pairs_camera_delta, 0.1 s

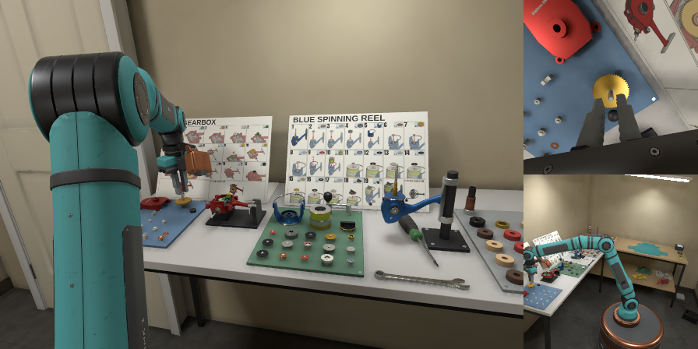R -260 49 1026, 8 94 33, 64 -30 71, 16. Base. Camera 430, -7 -94 -33

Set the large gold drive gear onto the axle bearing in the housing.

position x=+2 y=+17 z=+5 rotation rx=+0.0 ry=+0.1 rz=+0.1
